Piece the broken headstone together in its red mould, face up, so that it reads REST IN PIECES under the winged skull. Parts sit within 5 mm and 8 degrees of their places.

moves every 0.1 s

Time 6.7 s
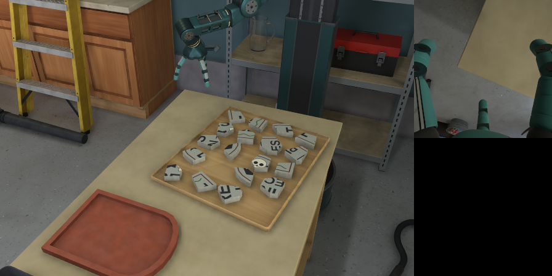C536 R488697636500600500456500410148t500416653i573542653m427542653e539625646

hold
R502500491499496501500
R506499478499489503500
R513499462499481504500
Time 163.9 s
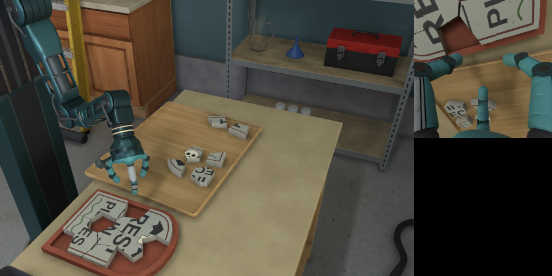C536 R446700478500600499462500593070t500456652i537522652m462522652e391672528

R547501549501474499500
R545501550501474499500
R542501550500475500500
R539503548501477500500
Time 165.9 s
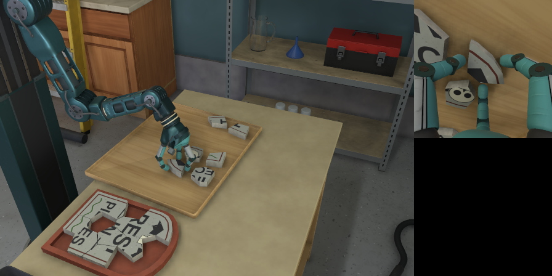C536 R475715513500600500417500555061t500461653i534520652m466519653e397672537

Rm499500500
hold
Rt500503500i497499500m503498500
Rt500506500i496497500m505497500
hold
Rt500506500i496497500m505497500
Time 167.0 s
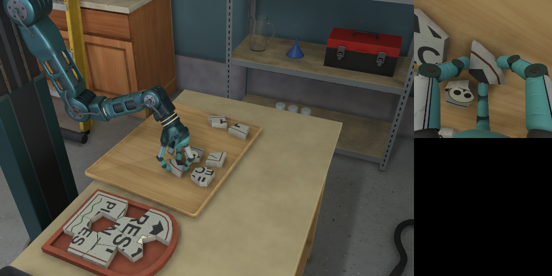C536 R475715513500600500417500555047t500469653i528516653m473516653e397672537

Rt500512496i485492494m515492494
hold
hold
R500497500
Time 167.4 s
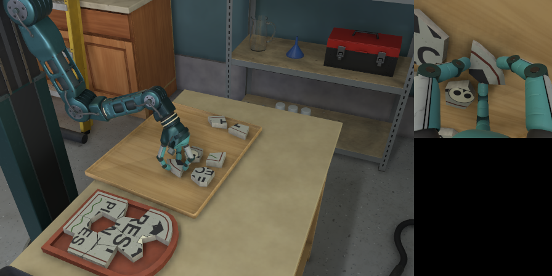C536 R475715513500600500417500555045t500470652i528516652m474515652e397672537

R500491500e501491500
R501482500e501482500
R500476500e501477500
R500473500e501478500
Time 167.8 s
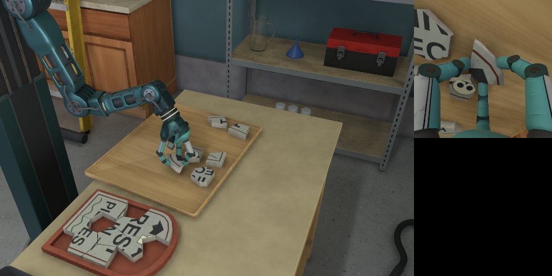C536 R475708513500600500417500555045t500470652i528516652m474515652e397666537

R500474500e501479500
R500480500e500479500
R500488500e499481500
hold
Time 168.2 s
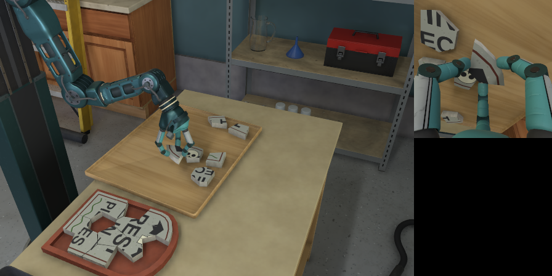C536 R475700513500600500417500555045t500470652i528516652m474515652e397657537

hold
hold
hold
hold
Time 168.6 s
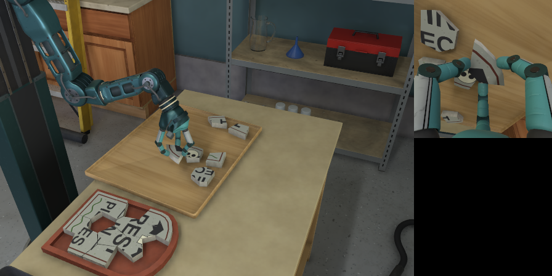C536 R475700513500600500417500555045t500470652i528516652m474515652e397657537

R501500490500501500500
R503500478500503500500
R505500464500504500500
R506501457500504500500m514493495
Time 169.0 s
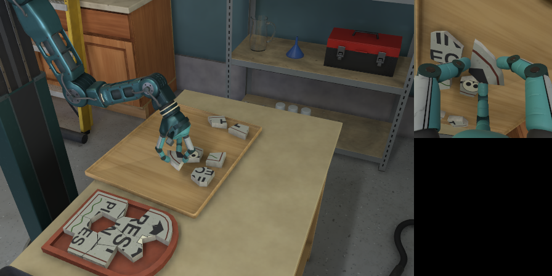C536 R476700502500600500419500559045t500470652i528516652m474515652e400656534

R505506458500504500500m514493495
R504511465500503500500m514494495
R502516477499502500500m514494495
R501516488m514494495
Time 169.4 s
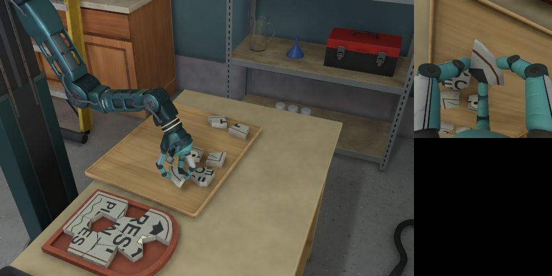C536 R478705489500600500421500562045t500470652i528516652m474515652e404653528

R500511497m514494495
R500504499m514494495
Rm514494495
R500500500m514494495
Rm514494495
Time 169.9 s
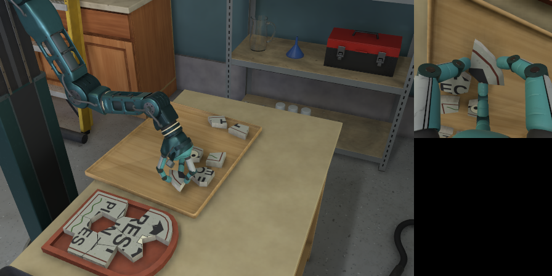C536 R478707489500600500421500562045t500470652i528516652m474515652e404653528

R501501500500498500500m514494495
R501502500500496500500m514494495
R502502500500495500500m514494495
R501502500499495500500m514494495
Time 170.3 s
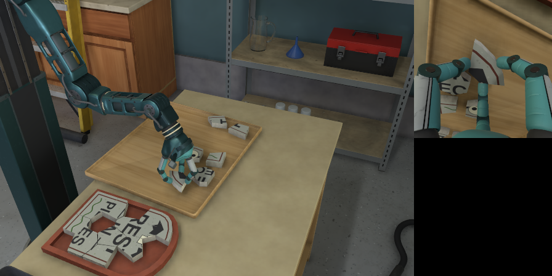C536 R478708489500600499418500557045t500470652i528516652m474515652e404653528

R501503500m514494495
R500505500m514494495
R500507500m514494495
R500508500m514494495
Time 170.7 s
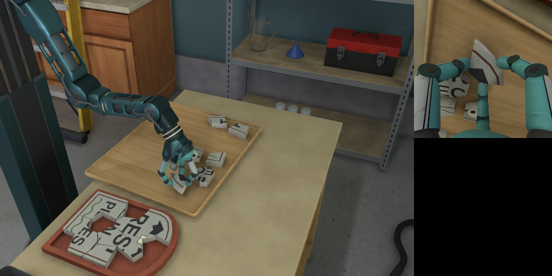C536 R478711489500600499417501556045t500470652i528516652m474515652e404653528

R500509500m514494495
R500510500m514495495
R500509501m514495495
R500506500m514495495
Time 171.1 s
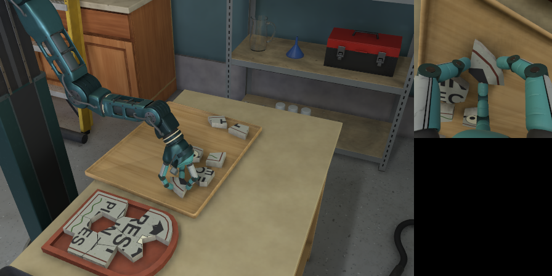C536 R478715489500600499417501556045t500470652i528516652m474515652e404653528

Rm514495495
R500500500m514495495
Rm514495495
Rm514495495
Rt500508497i489494496m511496496
Rt500503499i496498499m504499499
R500499500t500499500i501500500m499500500
Rt500499500m499501500
